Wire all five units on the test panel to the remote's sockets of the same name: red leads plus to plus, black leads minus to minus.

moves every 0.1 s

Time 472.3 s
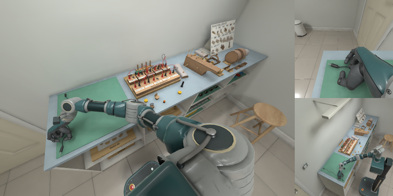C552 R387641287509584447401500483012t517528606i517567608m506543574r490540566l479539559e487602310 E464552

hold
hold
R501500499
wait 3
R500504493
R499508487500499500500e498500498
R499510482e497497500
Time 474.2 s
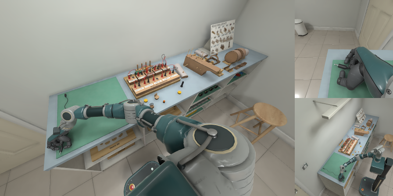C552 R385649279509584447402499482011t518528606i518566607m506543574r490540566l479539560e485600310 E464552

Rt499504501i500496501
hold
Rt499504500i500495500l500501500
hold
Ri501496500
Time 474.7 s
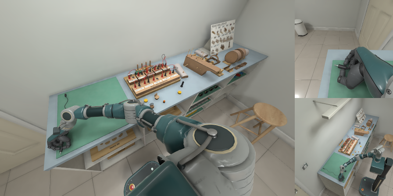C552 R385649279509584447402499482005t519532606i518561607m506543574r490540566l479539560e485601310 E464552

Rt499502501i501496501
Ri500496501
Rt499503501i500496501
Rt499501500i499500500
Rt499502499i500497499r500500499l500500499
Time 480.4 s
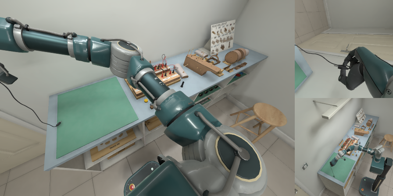C552 R368555319455571555423500436001t518534606i519556608m507545565r490543557l478541552e483544325 E464552

hold
hold
hold
hold
hold
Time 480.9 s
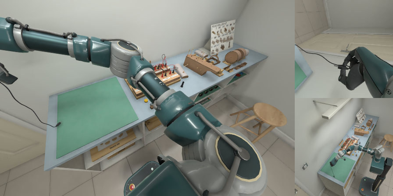C552 R368555319455571555423500436001t518534606i519556608m507545565r490543557l478541552e483544325 E464552

hold
R500498498500501500500
R499488498499505500500
R498477497499509500500
R498471496498511500500
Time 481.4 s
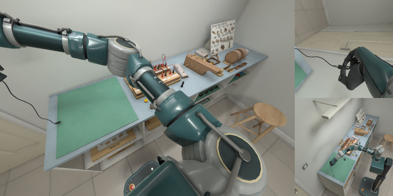C552 R368550318459571557419500441001t518534606i519556608m507545565r490543557l478541552e482540323 E464552

R499473496498511499500e493473487
R507481498498512499500e502472493
R516488501499512500500e510480501
R523484503498511500500e512484504
R525477503498511499500i500495498
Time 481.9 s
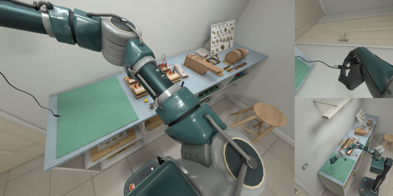C552 R374539319472574561408498460001t518534606i519556608m507545565r490543557l478541552e484528321 E464552

R525472502498512499500t501505498m500500499
R526473502498512500500
R534481504498511500500t501504499i501496498
R543490507498511499500t500504499m500500501
R549496508498512499500t500504498e532493515
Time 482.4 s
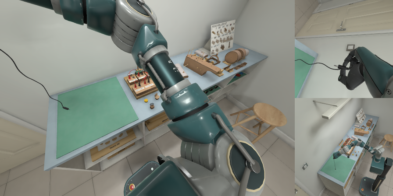C552 R392528322485576563402498480001t518534607i519556608m507545564r490543557l478541552e493520324 E464552

R551499508498512499500t500505497i501495497e535494515
R552500508498512499500t500506497i501494497m500500499r500500499e536496514
R552500508497512499500t500507497i501494496l501500499
R552500508497512498500i501493496m500500498
R551501508498511498500t501508496i501492496
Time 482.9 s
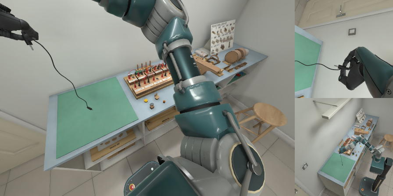C552 R420528327500579561400498502001t518534607i519556608m507545563r490543556l478541551e513518331 E464552

R549506508498511499500
R546511508498512499500
R540518507498512498500e530506506
R535523506498511498500
R531526505500509498500
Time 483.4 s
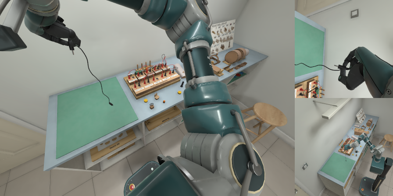C552 R444535332513581557403499523001t518534607i519556608m507545563r490543556l479541551e530521335 E464552

R527527506501506498500
R524525514503505498500
R521524523503504498500
R517527528503504498500t500506497i501495497r500501499
R513531528503504498500t500504498i501497498
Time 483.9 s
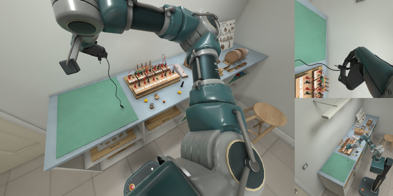C552 R457550342521578559405501532001t518534607i519556608m507545563r490543556l479541551e542531338 E464552

R507534526504504498500m500500501r500500501l500500501e515517502
R504534526504503498500m500500502e511519502
R508530531504503498500e515523502
R516525536504504498500
R522522538504504498500
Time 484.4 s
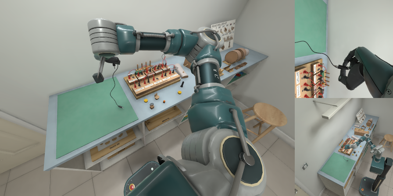C552 R462566359528573562408502539001t518534606i519556608m507545565r490543557l478541552e550541339 E464552

R523522537504503499500
R522522537504503499500r500499501
R522522536504504498500l501500501
R528524531504504498500
R536526526504504498500i500495497
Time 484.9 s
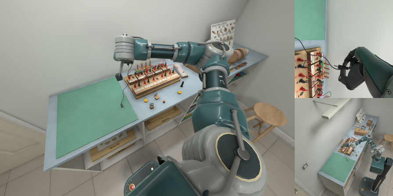C552 R476579379535568565411502545001t518534606i519556608m507545565r490542558l479541553e563549336 E464552

R541527524504504498500i500496498r500501499l500500499e533511486
R541527523504503499500e531509485
R540527523503503499500e529508484
R540528523503504498500l500500501e525507485
R537530522504504498500
